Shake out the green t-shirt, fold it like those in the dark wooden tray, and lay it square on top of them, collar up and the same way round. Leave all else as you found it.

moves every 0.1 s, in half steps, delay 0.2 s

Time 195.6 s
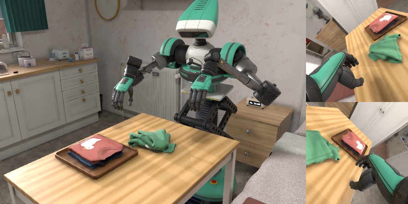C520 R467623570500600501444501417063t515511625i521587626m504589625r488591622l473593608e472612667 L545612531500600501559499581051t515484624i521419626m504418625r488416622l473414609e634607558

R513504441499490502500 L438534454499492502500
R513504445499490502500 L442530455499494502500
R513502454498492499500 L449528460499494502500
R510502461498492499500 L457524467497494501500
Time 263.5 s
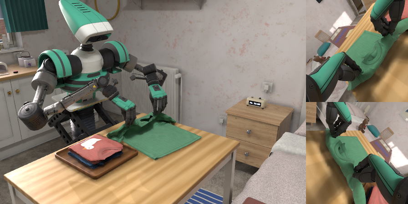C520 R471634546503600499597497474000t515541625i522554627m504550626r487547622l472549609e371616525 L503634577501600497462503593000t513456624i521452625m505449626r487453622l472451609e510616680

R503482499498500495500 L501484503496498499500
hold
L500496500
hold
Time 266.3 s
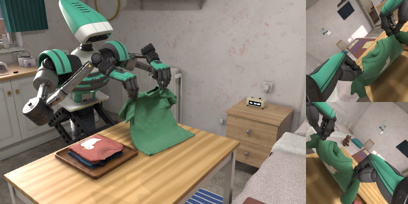C520 R479599541530595489589468467000t515541625i522554627m504551626r487547622l472549609e379610522 L511600577515595472455532583000t513456624i521452625m505449626r487453622l472451609e513608681

R532442476493504485500 L534442483484496490500
R537442473493504483500 L538442478484496490500
R541446470493504483500e525482496 L541444475484496490500
R542450466493504483500 L546448474484496490500e506486483
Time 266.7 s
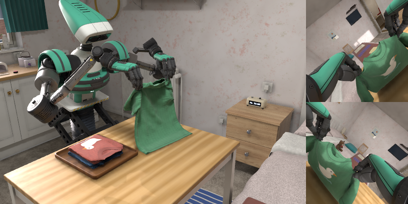C520 R485587537540590484584457466000t515541625i522554627m504551626r487547622l472549609e384607522 L518588574522590463454543578000t513456624i521452625m505449626r487453622l472451609e514606678

R545454465492504482500 L547452470484496492500e504488482
R545456465492504482500 L548456468482496491500e502492482
R545464463493504483500 L548466466484496490500
R546470461493504485500 L546472466484496490500
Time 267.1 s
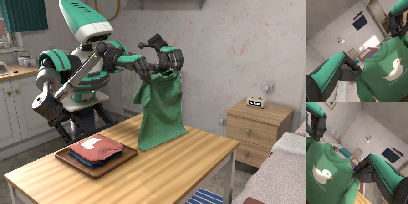C520 R495577529550584478577445467000t515541625i522554627m504551626r487547622l472549609e390603521 L528577567529584454456554571000t513456624i521452625m505449626r487453622l472451609e516603674

R546474461494504487500 L547474464486496491500
R546476461496502488500 L547476464489496494500
R546478461495502490500 L549478465491498495500
R547480458495502490500 L550480463489498494500
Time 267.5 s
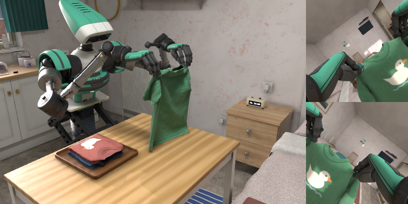C520 R505571521557578473570437467000t515541625i522554627m504551626r487547622l472549609e395602522 L538571560535577447458563565000t513456624i521452625m505449626r487453622l472451609e516603669

R550480456493502489500 L553482460490498492500
R552484457495502490500 L554482458489498494500
R552486455495502490500 L554486458489498494500
R552486455495502490500 L554488458489498494500
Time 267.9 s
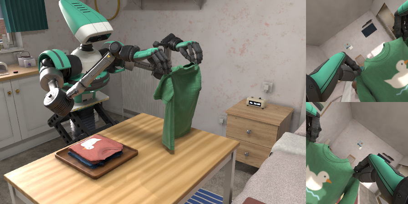C520 R515567512562573470566431469000t515541625i522554627m504551626r487547622l472549609e401600524 L549567551539573443460569560000t513456624i521452625m505449626r487453622l472451609e516601662

R549490458495502490500 L549492458491498495500
R543492463495502490500 L543492463493498495500
R537496469496502492500 L537494469493498495500
R529496474498502495500e517486506 L530496475493498495500
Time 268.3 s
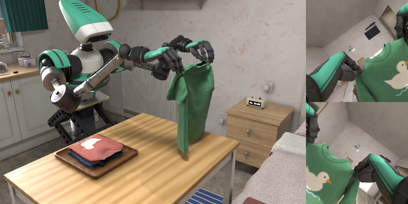C520 R526564503566568467561427470000t515541625i522554627m504551626r487547622l472549609e408598527 L560565542542568440461573556000t513456624i521452625m505449626r487453622l472451609e514599655

R521496482498500495500e511488504 L524498481
R516498486 L516500486
R507498492499500497500 L508498495
L503500499499500497500
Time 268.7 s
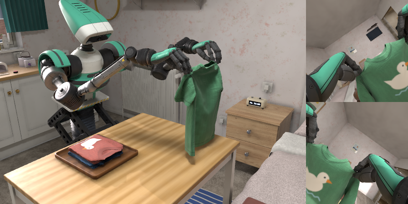C520 R532564498568565466558424471000t515542625i522554627m504551626r487547622l472549609e412595528 L566564537544565438463576553000t513456624i521452625m505449626r487453622l472451609e513597649

hold
R499498502 L499498502498500499500
hold
hold
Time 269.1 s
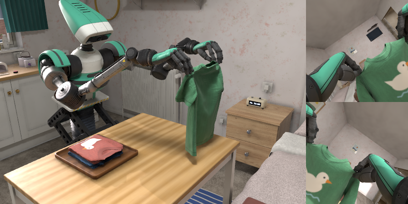C520 R533564497568564466558423471000t515542625i522554627m504551626r487547622l472549609e413595529 L566564537544564438463577553000t513456624i521452625m505449626r487453622l472451609e513597649

hold
L498500499
hold
hold
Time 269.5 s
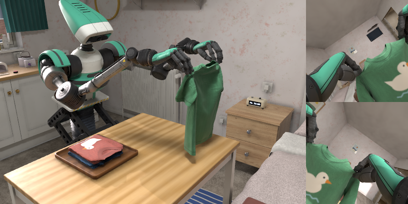C520 R533564497568564466558423471000t515542625i522554627m504551626r487547622l472549609e413595529 L566564537544564437463577552000t513456624i521452625m505449626r487453622l472451609e513597649

hold
hold
hold
hold
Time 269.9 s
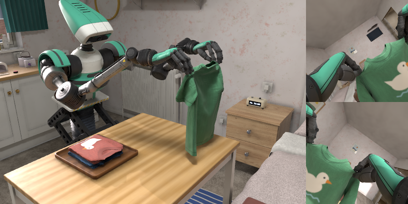C520 R533564497568564466558423471000t515542625i522554627m504551626r487547622l472549609e413595529 L566564537544564437463577553000t513456624i521452625m505449626r487453622l472451609e513597649

hold
hold
hold
hold
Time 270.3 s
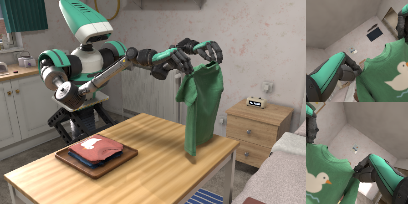C520 R533564497568564466558423471000t515542625i522554627m504551626r487547622l472549609e413595529 L566564537544564437463577553000t513456624i521452625m505449626r487453622l472451609e513597649

hold
R497504503 L497504503
R494512504 L494510506502500501500
R491520507502500501500 L490518509
R486524510501500503500 L490526511
R482532515501498503500 L484532515502502501500e503520527
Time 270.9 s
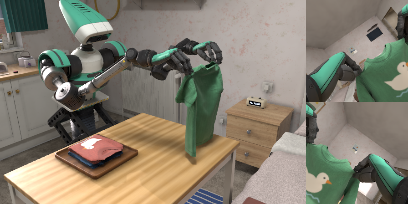C520 R532565498568564466558423471000t515542625i522554627m504551626r487547622l472549609e413596529 L566565537544565438463576553000t513456624i521452625m505449626r487453622l472451609e513598649

R479538518501498503500 L481538518503502503500e503522533
R475546521503498503500 L475544523503502503500
R472550524502498505500 L470550523505502504500
R469550527502496507500 L469550527506502502500
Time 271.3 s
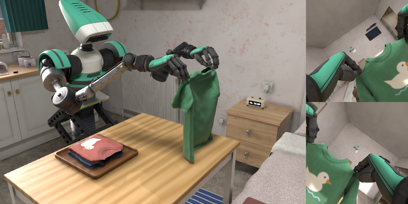C520 R529571501568566467559425471000t515542625i522554627m504551626r487547622l472549609e409601528 L563572540543566438463575554000t513456624i521452625m505449626r487453622l472451609e514602654

R466550528504496508500 L468550529506504502500
R466550528504498508500 L466550528507504505500
R466550530504498508500e461524496 L466548528507504505500
R466548530504496508500e459520496 L466548530507502505500
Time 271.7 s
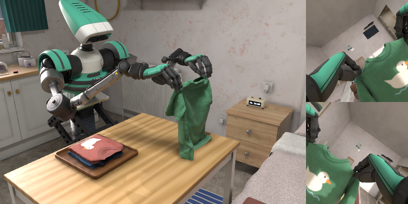C520 R523582506566569469562428471000t515541625i522554627m504551626r487547622l472549609e402608527 L556582545541569440462573557000t513456624i521452625m505449626r487453622l472451609e513609662

R466546530504496508500e461520496 L465546532507502505500
R463546531504496506500e462522499 L463546531507502505500
R463546531504498508500e460520500 L463544531507504505500
R463542531504498508500 L461542531507504505500
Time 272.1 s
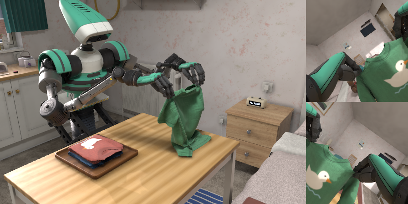C520 R516592512563573472567431471000t515541625i522554627m504551626r487547622l472549609e394613527 L549593552537573442461569561000t513456624i521452625m505449626r487453622l472451609e511614670

R462540533504496508500 L462542533507504505500
R461540532503496510500 L461542532509504505500
R460538534503496510500 L461538532511504506500
R460538534505496510500 L460536534511506504500
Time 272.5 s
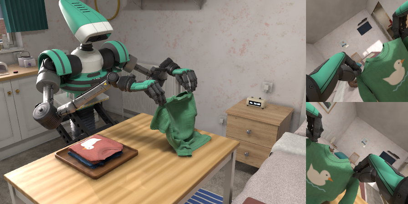C520 R508602519560576475570435470000t515541625i522554627m504551626r487547622l472549609e385617527 L541602558534576445460565565000t513456624i521452625m505449626r487453622l472451609e509617679

R459538536505494510500 L457538536511506506500
R459536536504494512500 L457536536511506506500e495492543
R457534536504496512500 L457534536511504506500e496490541
R457534537504496512500 L457532537511504506500
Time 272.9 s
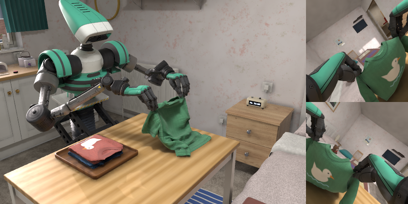C520 R499610526555581479575441471000t515541625i522554627m504551626r487547622l472549609e378619527 L533610566529581449460559571000t513456624i521452625m505449627r487453622l472451609e507618687

R457532537504494512500 L457532537511504506500
R456528539504494512500 L457530537511506506500
R457526537504494512500 L455528537511506504500
R461524537505494510500e472488496 L458524534511506504500
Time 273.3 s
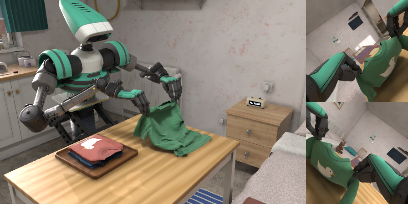C520 R490617534549585483581448472000t515541625i522554627m504551626r487547622l472549609e370620527 L524617573524586454460552576000t513456624i521452625m505449627r487453622l472451609e506616695

R465520532505494510500 L462520529511506506500
R469516527503496510500 L470514525509506505500
R475510521502496507500 L475512521508504503500
R481508517502498505500 L479508516506502502500
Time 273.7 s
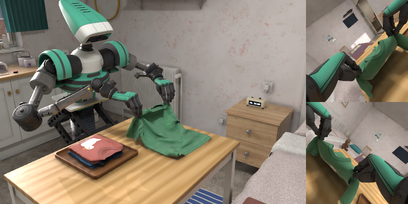C520 R482622542543589487585455474000t515542625i522554627m504551626r487547622l472549609e364618527 L515623581519589460462545581000t512456623i521452625m505448627r487453622l472451609e504614702

R487506512 L485506512
R494502506501498503500 L494502506502502501500
hold
hold
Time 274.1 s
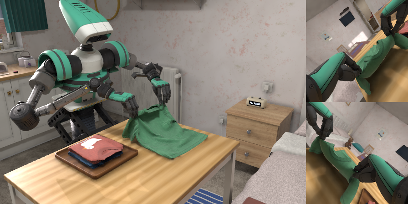C520 R477625545540591489587459475000t515542625i522554627m504551626r487547622l472549609e361618527 L511625584517591463462541583000t512456623i521452625m505448627r487453622l472451609e504612705

R500500500 L500500500
hold
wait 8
R503500497 L503500499 B498500500
R506500494 L506500496 B496500500
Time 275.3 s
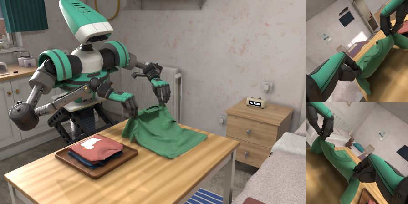C520 R477625546539591489588459475000t515542625i522554627m504551626r487547622l472549609e361617527 L511625584517591463463541583000t512456623i521452625m505448627r487453622l472451609e504611706

R509498493 L509498493 B494500500
R510496491 L510496491 B492500500
R513498488 L513498488 B490500500
R516500486 L516500485 B488500500
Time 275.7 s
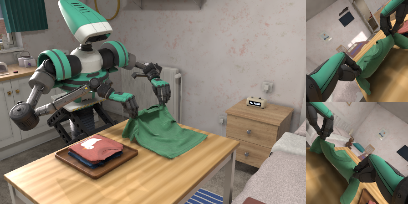C520 R478625545539591489588459475000t515542625i522554627m504551626r487547622l472549609e361617528 L511625584517591463463541583000t512456623i521452625m505448627r487453622l472451609e503612706

R518500485 L521498484 B487500500
R521498482 L521498482 B485500499
R522498480 L521498482 B484500499
R522498480 L522500480 B484500500
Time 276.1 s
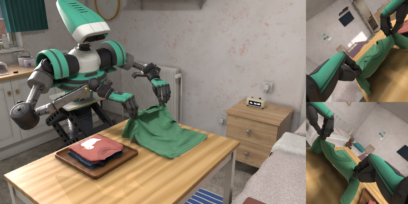C520 R477625545539591490588460475000t515542625i522554627m504551626r487547622l472549609e360618531 L511625584517591463463541584000t512456623i521452625m505448627r487453622l472451609e500613705

R522498480 L524498481 B484500500
R525500479 L525498479 B483500500
R525502479 L525500479 B483500500
R522498480 L522498480 B484500500
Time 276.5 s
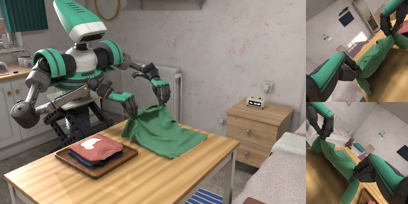C520 R477625545539591490588459475000t515542625i522554627m504551626r487547622l472549609e359618535 L510625584517591463463541584000t512456623i521452625m505448627r487453622l472451609e497615705

R521496482 L521500482 B485500499
R521500482 L521500482 B486500499
R519500483 L519500483 B487500500
R516498486 L517498487 B488500500
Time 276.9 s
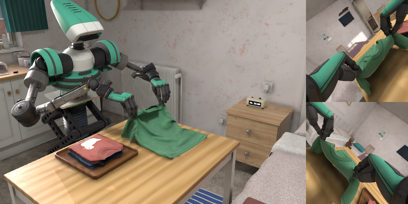C520 R477625546539591489588460475000t515542625i522554627m504551626r487547622l472549609e358619539 L510625584517591463463541584000t512456623i521452625m505448627r487453622l472451609e493616705

R513498488 L515498488 B490500500
R510500489 L512500491 B492500500
R509500493 L507500492 B494500500
R506500496 L504500495
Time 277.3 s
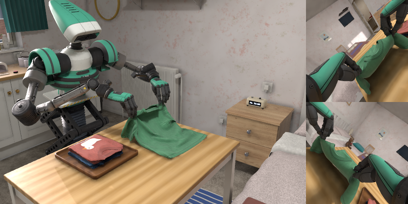C520 R476625546539591489588459475000t515542625i522554627m504551626r487547622l472549609e357619542 L510625585517591463463541584000t512456623i521452625m505448627r487453622l472451609e490617705

hold
L502500501
L502500501499500502500
hold
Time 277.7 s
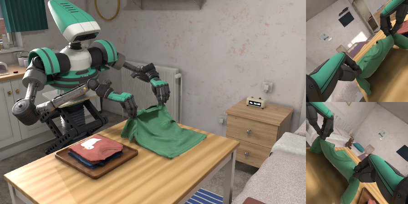C520 R476625546539591489588459475000t515542625i522554627m504551626r487547622l472549609e357618543 L510625585517591463463541584000t512456623i521452625m505448627r487453622l472451609e489617704

hold
hold
hold
hold
hold
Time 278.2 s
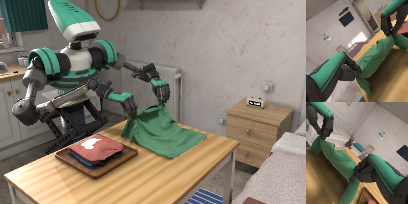C520 R476625546539591489588459475000t515542625i522554627m504551626r487547622l472549609e357618543 L510625585516591463463541583000t512456623i521452625m505448627r487453622l472451609e489617705

R500500500 L500500500
R499504502499500497500 L500504500499500497500
R499508502497500497500 L497508501497500497500
R499510502495500496500 L497510501496500494500
R499514502494500494500 L497512501494500494500
R499518504494500494500 L497514501494498494500
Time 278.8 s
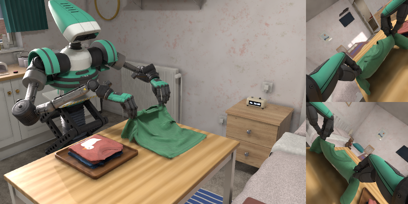C520 R476626546540591488587458476000t515542625i522554627m504551626r487547622l472549609e356619544 L510626585517591462463542583000t512456623i521452625m505448627r487453622l472451609e488617705

R500520506493500491500 L497518501495498492500
R500520506493500491500 L496518501493500491500
R498520510491500490500 L493522502491500488500
R498520512491500490500 L491520501491500488500
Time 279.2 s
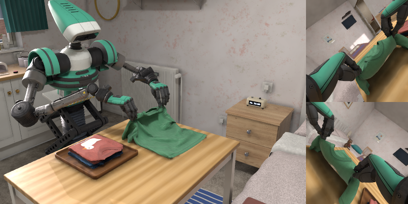C520 R476629546545588484585453478000t515542625i522554627m504551626r487547622l472549609e353622545 L510629585522588458465547581000t512456623i521452625m505448627r487453622l472451609e486619707

R496522516491500490500 L485520501491500490500
R496520516493500491500 L483518500491500490500
R495520519491500490500 L482520502491500490500
R495520519491500488500 L480520503491500490500
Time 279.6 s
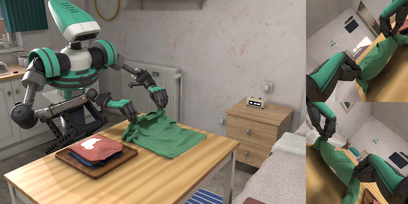C520 R476633548551584479582446481000t515542625i522554627m504551626r487547622l472549609e350626549 L508633585528584453469554578000t512456623i521452625m505448627r487453622l472451609e482623710

R492520521491500488500 L479520505491500490500
R491518520493500491500 L479520505491500488500
R489518517493500491500 L483520507493498489500
R488520515491500490500 L482520508493498491500
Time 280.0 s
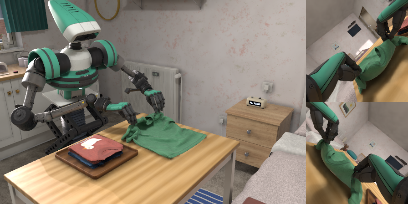C520 R476637552557578474577439484000t515542625i522554627m504551626r487547622l472549609e347631553 L504637585534578448473561574000t512456624i521452625m505448627r487453622l472451609e477629713

R484522514491500490500e475520527 L483520511491500490500
R482522515491500490500e473518528 L486520516491500490500
R481520512491500490500 L485522518491500490500
R481520512493500489500 L485520518491500490500
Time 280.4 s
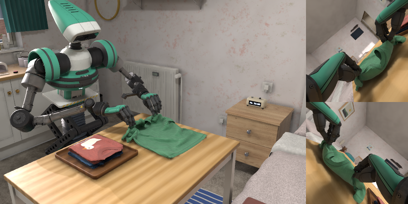C520 R473641555562573470573433488000t515542625i522554627m504551626r487547622l472549609e343636559 L500641586539572443477567570000t512456624i521452625m505448627r487453622l472451609e469634716

R479518511493500489500 L487518519491500488500
R478516509491502490500 L490514522493500489500
R477510504490502492500 L494512521493500491500
R478508501494500494500 L498508523494500494500
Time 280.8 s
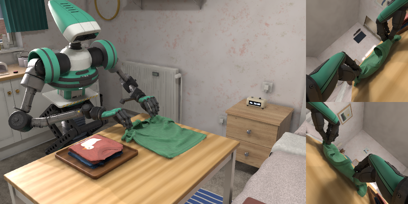C520 R469645558567566466568427492000t515542625i522554627m504551626r487547622l472549609e336640567 L497645590544566439483573566000t512456623i521452625m505448627r487453622l472451609e459639720

R481506495496500494500 L501506520494500494500
R483506494496500494500 L502504518496498494500
R487504495495500496500 L503504514498498495500
R488502498497500497500 L502502511497500497500
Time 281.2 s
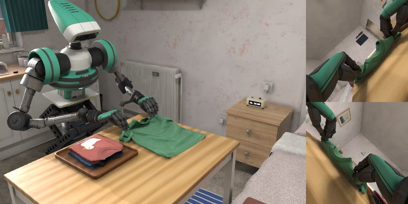C520 R465647558570561462564423496000t515542625i522554627m504551626r487547622l472549609e331642574 L497647594547560436487577562000t512456623i521451625m505448627r487453622l472451609e450641723

L502500507499500497500
hold
hold
hold
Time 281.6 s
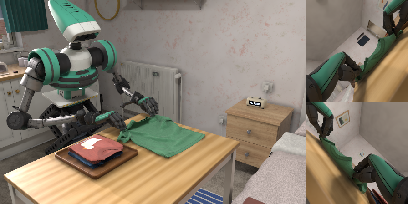C520 R463647557572558461562422497000t515542625i522554627m504551626r487547622l472549609e329643578 L497647597549558435488578561000t513456624i521452625m505448627r487453622l472451609e446642724

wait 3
Rt506543474i497473486m501487492l500501501 Lt508462477i497523488l500499500
Rt504529485i498483492m501495495r500506500l499506501 Lt506476488i498509496m499506495r500493501l498494501
Rt501501496i499503498m500510498r499518502l499516501 Lt503503499i500491501m499491498r499482502l498485501
Rt499483499i499514499m499515499r500518500l500519501 Lt503519501i501482501m499486499r500481500l500479500
Rt499479500i498518500m499515500l501516500 Lt504523501i500479500m500483499r501487499
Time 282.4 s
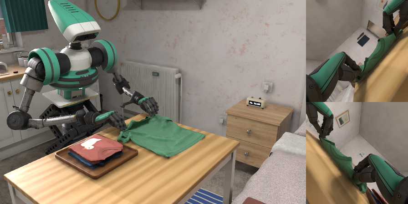C520 R463647557571558461562422497000t516542625i522555627m505552626r487548622l472550610e329643578 L497647597549558435488578561000t512456623i521451625m505448627r487452622l472450609e446642724

Rt499480501i499514499m499513501r501508498 Lt503521501i500483499m500488500r501492498
Rt500492500i500505499m500506500r500506499l501505499 Lt500508500i499493499m500495499r500495499l501496500
Rt500499500i500499499m500502500r500504500 Lt500501500i500499500
Lm500501500
